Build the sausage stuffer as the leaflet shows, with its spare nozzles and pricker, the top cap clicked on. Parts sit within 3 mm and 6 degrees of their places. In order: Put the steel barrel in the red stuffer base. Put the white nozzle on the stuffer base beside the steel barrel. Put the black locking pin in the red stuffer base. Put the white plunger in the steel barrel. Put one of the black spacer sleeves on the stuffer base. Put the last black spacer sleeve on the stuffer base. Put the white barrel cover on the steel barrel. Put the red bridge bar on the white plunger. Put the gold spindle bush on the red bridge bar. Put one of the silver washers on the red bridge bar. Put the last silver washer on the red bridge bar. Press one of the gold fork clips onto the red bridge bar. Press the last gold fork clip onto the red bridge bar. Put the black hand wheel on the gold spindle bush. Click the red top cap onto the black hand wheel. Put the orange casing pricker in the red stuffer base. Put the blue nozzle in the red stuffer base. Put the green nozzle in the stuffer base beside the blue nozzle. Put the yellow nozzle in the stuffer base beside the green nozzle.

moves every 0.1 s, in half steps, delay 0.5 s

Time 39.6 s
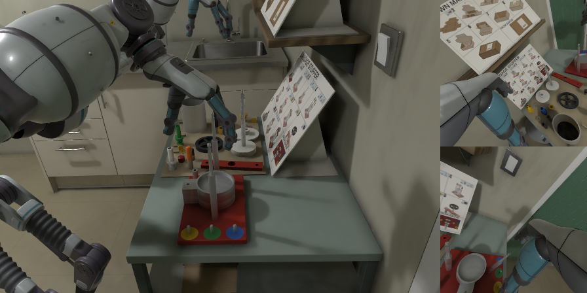C530 R483577398500600500592500461119t521486652i530630654m506630655e403545309 L483556547500600500408500539119t521514652i530370654m506370654e396584601

hold
R500494500e506510500 L500496500
R498482501e515524502 L498486501e515500495
R498468501e523528506 L498470501e525496493
R500458500e524520510 L500456500e525480494
R500444500499500498500e520508513 L500446500500500500500e521464494
R498444501e517500514 L498446499e519460492
R498450501e512494513 L498450499e513462494
R502460499e510490512 L502458499e508466498
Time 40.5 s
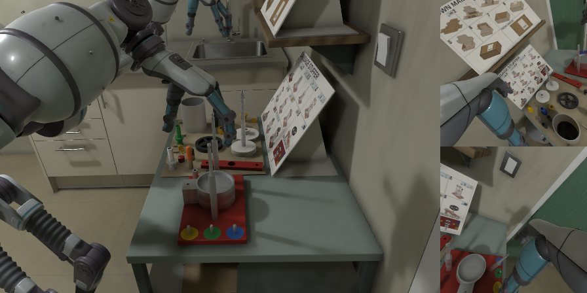C530 R482574398500600500592500461119t521486652i530630654m506630655e405549309 L482553547500600500408500539119t521514652i530370654m506370654e398584600

R502470499e507490510 L502468501e503470497
R501468502e507488508 L502468499e504472499
R501466502e507488510 L500466500e503470497
R500462500e507486510 L500462500e503470497
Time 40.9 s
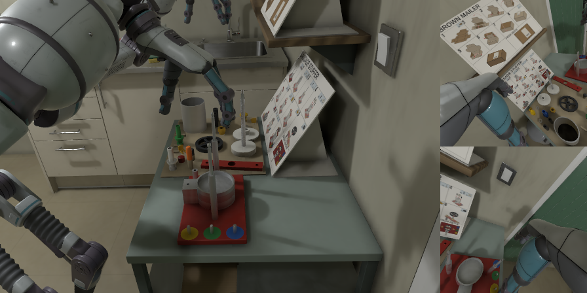C530 R482562398501600500592499461119t521486652i530630654m506630655e408549312 L482542547500600500408500539119t521514652i530370654m506370654e402576599

R499460498e507486510 L500458500e504464499
R500462500e507488510 L501462498e501466498
R500466500e508492512 L501466498e501470498
R502464499e509494516 L502464499e504468499
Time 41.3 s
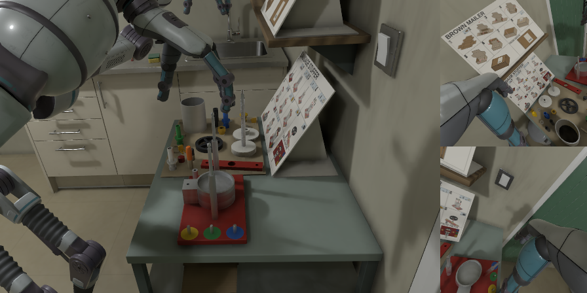C530 R482555398501600500592499461119t521486652i530630654m506630655e410547314 L482535547500600500408500539119t521514652i530370654m506370654e403570599

R502468499e511500517 L502466499e501470498
R502480499501500502500e508506514 L502478499e502478499
R502496499e505508509 L502492499e503492497
L502500499
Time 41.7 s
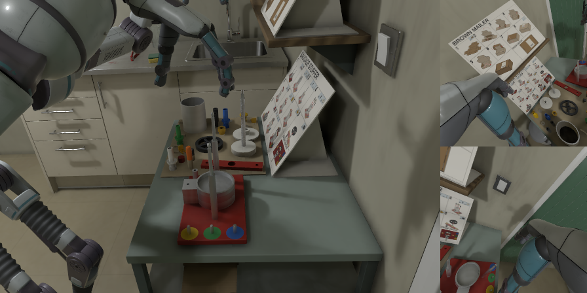C530 R482547398501600500592499461119t521486652i530630654m506630655e411544316 L482527547500600500408500539119t521514652i530370654m506370654e404563598

hold
hold
hold
B499500501
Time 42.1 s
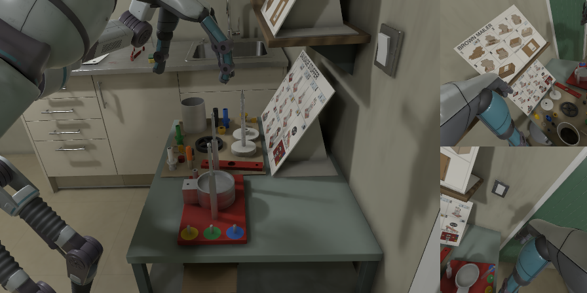C530 R483543398500600500592500461119t521486652i530630654m506630655e413545319 L482522547500600500408500539119t521514652i530370654m506370654e405558598

B494497510
B485493526
B474488544
B466484558
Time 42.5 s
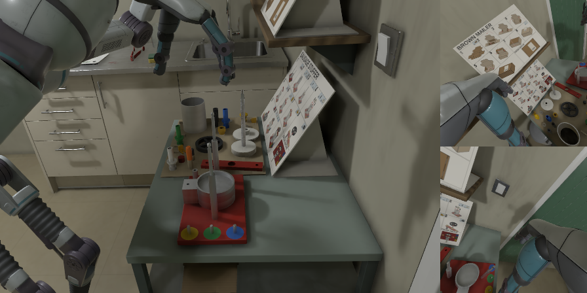C530 R483543398500600500592500461119t521486652i530630654m506630655e413545319 L483522547500600500408500539119t521514652i530370654m506370654e405558598

B460481567
B458480571
B460480569
B465482561
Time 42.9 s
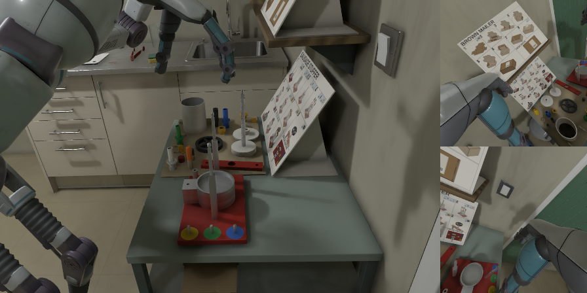C530 R481544408499600501594501467119t521486652i530630654m506630655e415545325 L472523556499600501406499533119t521514652i530370654m506370654e389558603

B472486549
B480491534
B491496516
hold
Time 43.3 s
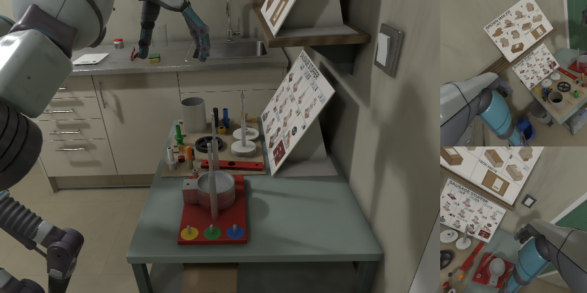C530 R465543439500600500599500486119t521486652i530630654m506630655e419545344 L427522583501600500401501514119t521514652i530370654m506370654e339558612

hold
hold
hold
hold
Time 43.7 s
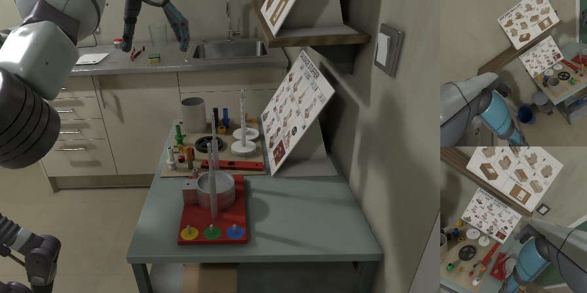C530 R454543454501600500600499497119t521486652i530630654m506630655e419545355 L401521592501600500400501503119t521514652i530370654m506370654e312559612

hold
hold
hold
hold
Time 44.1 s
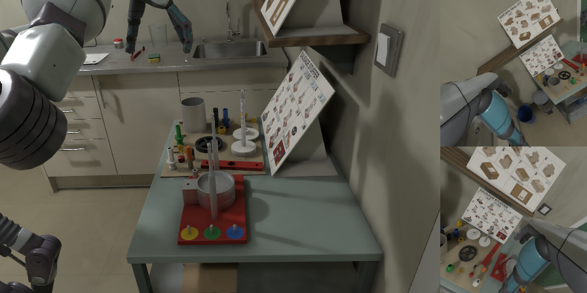C530 R457544453500600500600500496119t521486652i530630654m506630655e419545354 L404522592500600500400500504119t521514652i530370654m506370654e313558613

hold
hold
L500500500
L502502499
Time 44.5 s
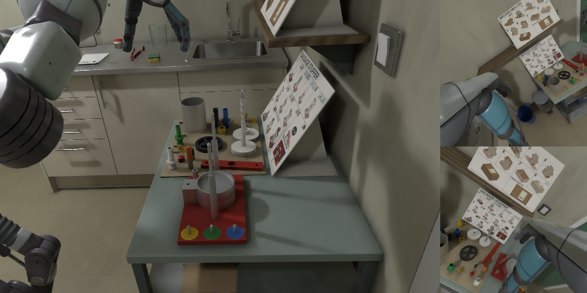C530 R456543453500600500600500496119t521486652i530630654m506630655e419545354 L403522592500600500400500504119t521514652i530370654m506370654e313558613

L506504498
L506504498
L508506498
L510506497498502501500
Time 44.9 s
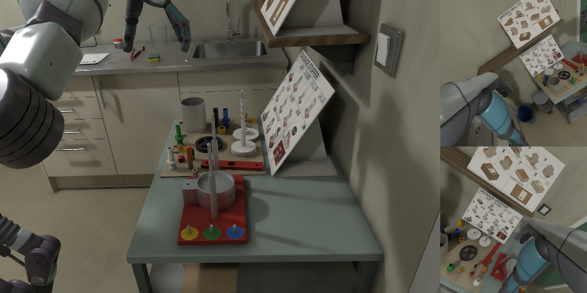C530 R456543453500600500600500496119t521486652i530630654m506630655e419545354 L403522592500600500400500504119t521514652i530370654m506370654e313558613

L511508497
L513510496e510510499
L515512493499500498500e510514499
L517512493498502499500
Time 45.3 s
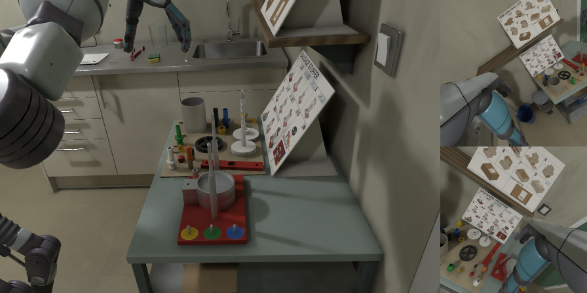C530 R456543453500600500600500496119t521486652i530630654m506630655e419545354 L404523592500600500400500504119t521514652i530370654m506370654e313558613

L517514493
L519514492
L520516490498502499500e506510498
L522518489e514512498
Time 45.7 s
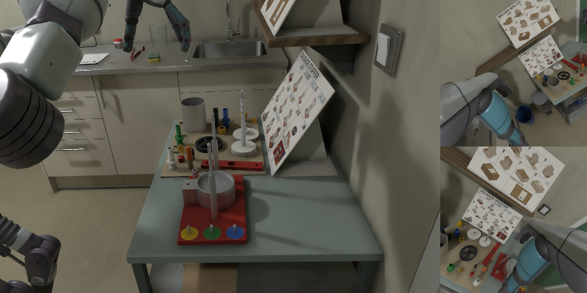C530 R456543453500600500600500496119t521486652i530630654m506630655e419545354 L407525591500600499400500504119t521514652i530370654m506370654e314559612

L526518488498502499500e512512498
L528522488498502501500e510508499
L527516486498502499500e512504498
L526522484498504499500e514510498
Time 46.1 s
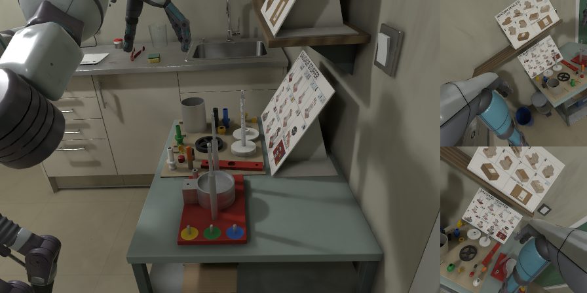C530 R456543453500600500600500496119t521486652i530630654m506630655e419545354 L411528589500600498400500506119t521514652i530370654m506370654e315560612

L528524483496504499500e514510498
L532522482e514504498
L534524480498502499500e516508497
L533524478498504499500e516510497
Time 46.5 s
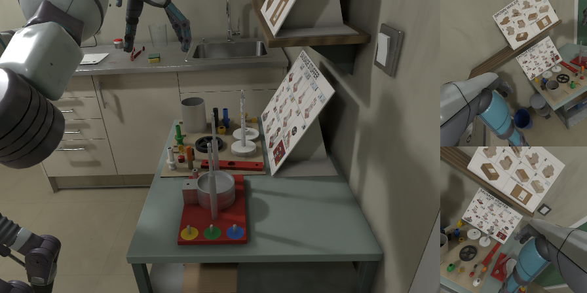C530 R456543453500600500600500496119t521486652i530630654m506630655e419545354 L416531587500600496400501507119t521514652i530370654m506370654e317561612

L532526476498506499500e516510497
L534524475498504499500e516508497
L534526473496504499500e518510497
L535526471496504499500e520510496
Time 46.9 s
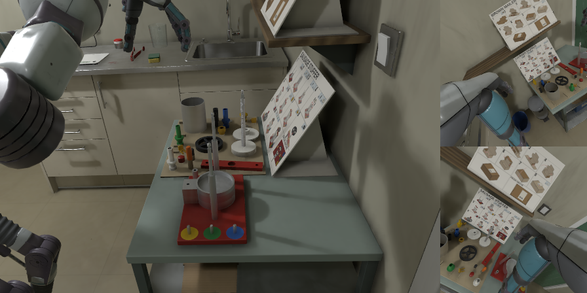C530 R456543453500600500600500496119t521486652i530630654m506630655e419545354 L422536583500600495400501509119t521514652i530370654m506370654e320563612

L536528468498506499500e522510496
L536526468498506499500e522508496
L536526466498506499500e522508496
L535526464498504499500e524506495
